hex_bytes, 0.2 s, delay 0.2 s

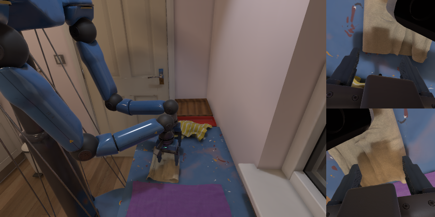R -5 625 603, 2 100 1, 96 -2 -29, 76. L 19 619 725, 0 100 1, -99 0 11, 74. Base. Camera 1504, -2 48 87, 100 5 0

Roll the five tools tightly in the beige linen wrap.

7DE8148017F87EE78126A832805813800800800274800800800
